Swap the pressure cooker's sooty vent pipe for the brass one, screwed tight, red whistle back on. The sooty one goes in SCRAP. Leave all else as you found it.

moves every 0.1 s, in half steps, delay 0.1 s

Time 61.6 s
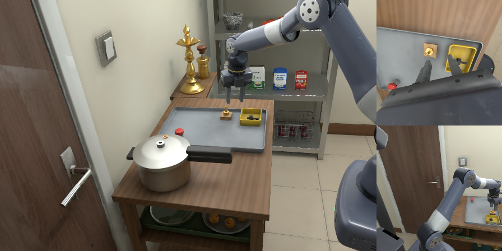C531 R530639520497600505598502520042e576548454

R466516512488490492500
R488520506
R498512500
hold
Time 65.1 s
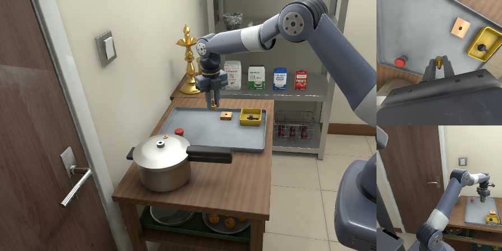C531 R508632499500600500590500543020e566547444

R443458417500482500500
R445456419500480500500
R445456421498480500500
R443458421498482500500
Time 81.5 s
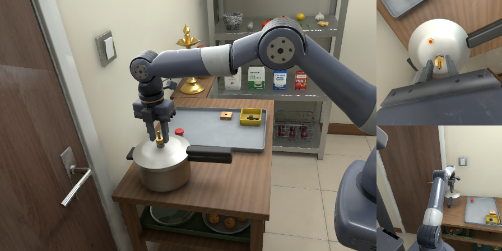C531 R466625440500600500598500480033e546553418

R504498502500412500500
R504498502500432500467
R502498500500460500500
hold
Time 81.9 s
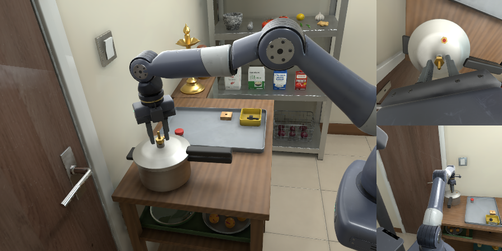C531 R466625441501600500592500538028e546553418

R502498500500498502500
hold
hold
R502498500500500500500
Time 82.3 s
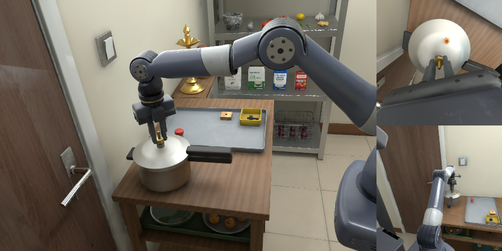C531 R466625440500600500591500541020e546553417

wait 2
R502498500500546500500
R502498500500592500500
R502498500500610500500
R502498500500612500500
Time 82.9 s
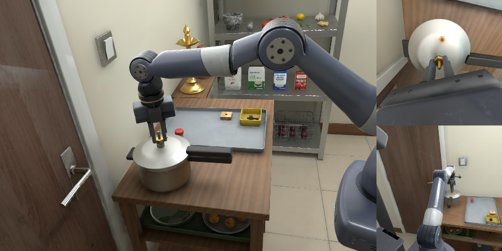C531 R466625440500600500600500509020e546553418

R502498500500610500500
R502498500500610500500
R502498500500612500500
R502498500500614502500
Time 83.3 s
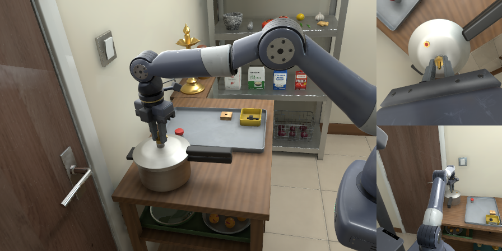C531 R466625440500600500566500425020e546553418

R502498502500612502500
R500498502500610500500
R500498502500612500500
R500498502500610502500
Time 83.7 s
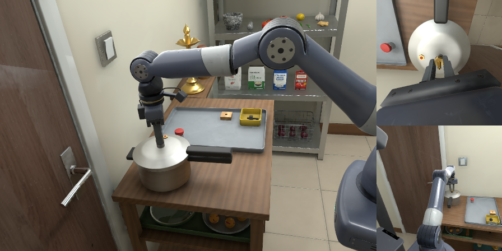C531 R466625440501600500488500401020e546553418

R500498502500610502500
R500498502500612500500
R500498502500612500500
R502498502502612502500
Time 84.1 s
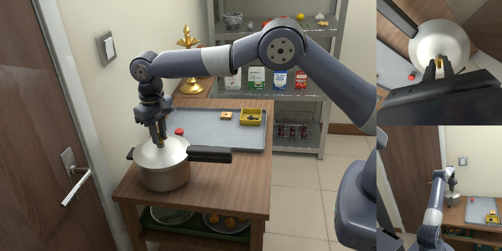C531 R466625440501600500418500443020e546553418

R502498504502612502500
R502498504500612500500
R502498504500610500500
R502498504502610500500
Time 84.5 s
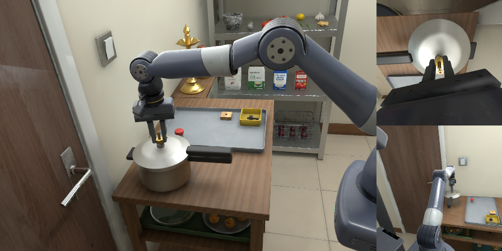C531 R466625440500600500402500522020e546553418

R502498504502612500500
R502498504500612500500
R504498504500610500500
R504498502500604500500
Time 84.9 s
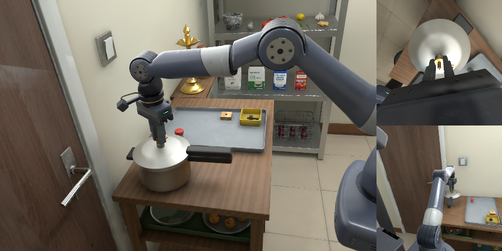C531 R466625440500600500450500587020e546553418

R504498502500590500500
R504498502500568500513
R504498502500540500500
hold
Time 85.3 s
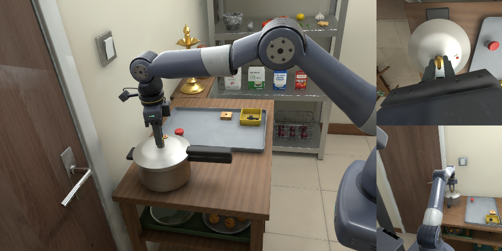C531 R466625440500600500508500600031e546553418

hold
hold
hold
hold
R502498500500454500500
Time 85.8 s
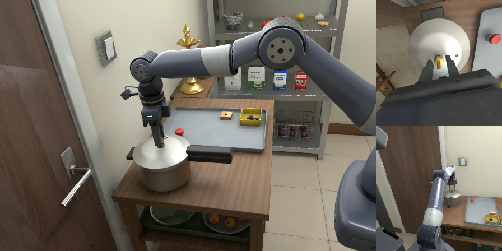C531 R466625440500600500511500599033e546553418

R502498500500408500500
R502498500500390500500
R502498500500390500500
R504498500500388500500
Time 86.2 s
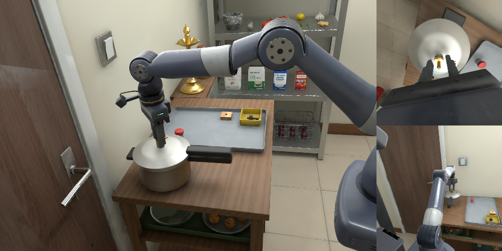C531 R466625440500600500440500580033e546553418

R504498502500388500500
R502498502500388502500
R502500500500390500500
R502498500500388500500
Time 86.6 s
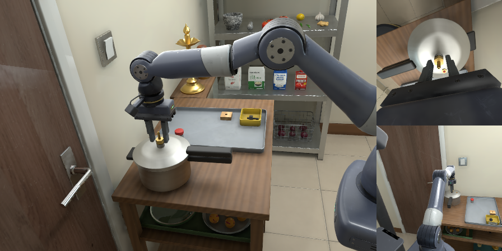C531 R466625440500600500400500509033e546553417

R502498500500388500500
R504498502500390500500
R504498500500388500500
R502498500500390500500
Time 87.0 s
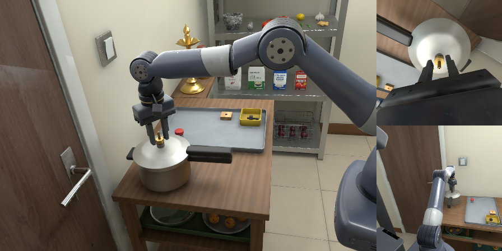C531 R466625440500600500427500432033e546553417

R502498500500388500500
R502498500500388500500
R504498500500388500500
R504498500500388500500
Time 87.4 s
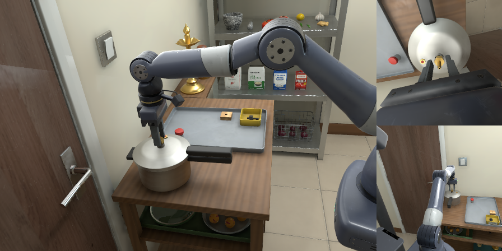C531 R466625440500600500502500400033e546553417

R502498502500388500500
R502498502500390500500
R502498500500388500500
R504498500500390500500
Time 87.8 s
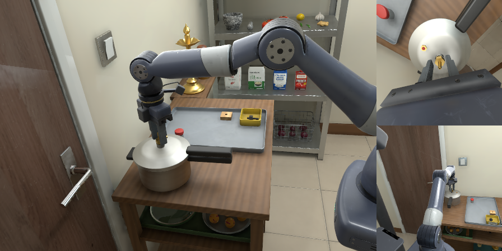C531 R466625440500600500576500435033e546553418

R502498500500392500500
R502498500500390500500
R502498500500396500500
R504498500500412500500
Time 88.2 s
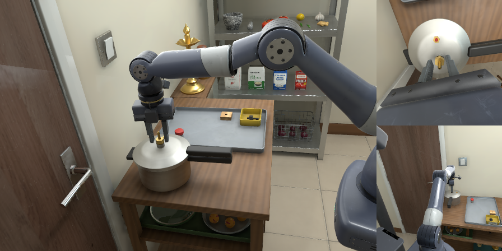C531 R466625440500600500600500509033e546553418

R504498500500432500466
R502498502500462502500
R502498502500486502500
hold
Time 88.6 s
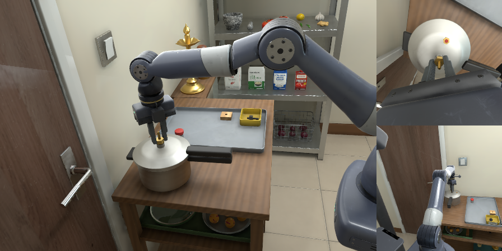C531 R466625440500600500591500541021e546553418

hold
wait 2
R502498500500548500500
R502498500500594500500
R502498500500610500500
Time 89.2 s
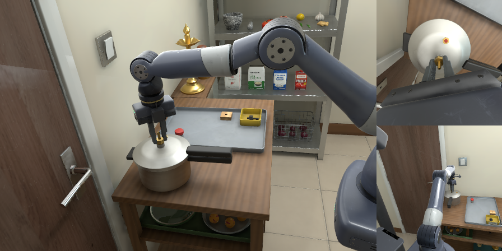C531 R466625440500600500598500518020e546553417

R502498500500610500500
R502498500500612500500
R502498500500610500500
R502498500500610500500
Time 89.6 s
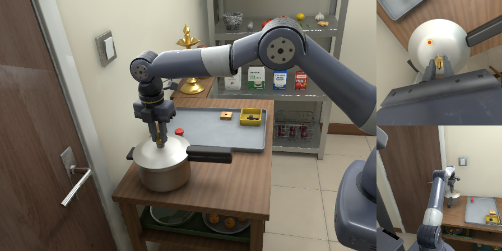C531 R466625440500600500580500440020e546553417

R502498500500612500500
R502498500500610500500
R502498502500610502500
R502498502500610502500
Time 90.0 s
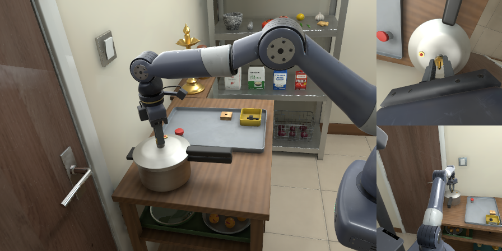C531 R466625440500600500509500400020e546553417

R500498502500612500500
R500498502500612500500
R500498502500612502500
R502498502500610502500
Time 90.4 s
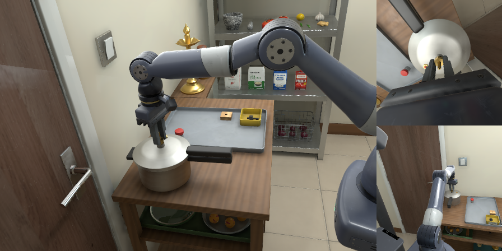C531 R466625440501600500432500427020e546553417

R502498502500612502500
R502498502502610500500
R502498504502610500500
R502498504500614500500
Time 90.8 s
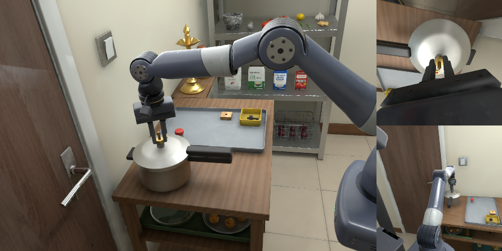C531 R466625440500600500400500501020e546553417

R502498504500612500500
R502498504502610500500
R502498502502612500500
R504498502502610500500
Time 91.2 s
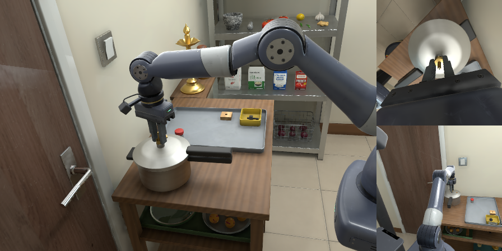C531 R466625440500600500434500575020e546553418

R504498502500604500500
R504498502500588500500
R504498502502568500513
R504498502500538500500
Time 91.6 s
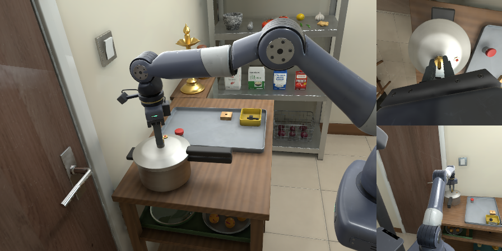C531 R466625440500600500499500600020e546553417

R504498500500514500500
hold
R502498500
hold
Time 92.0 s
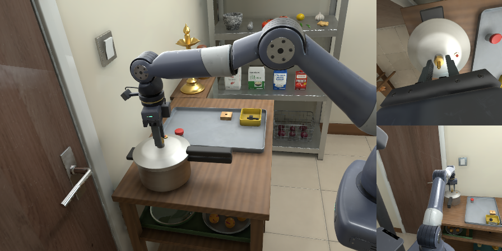C531 R466625440500600500511500599033e546553417

hold
R502498500500452500500
R502498500500406500500
R502498500500390500500
R504498500500390500500
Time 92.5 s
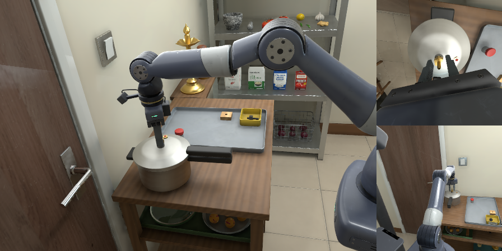C531 R466625440500600500467500594033e546553417

R504498500500390500500
R502498502500388500500
R502498502500388500500
R502498500500390500500
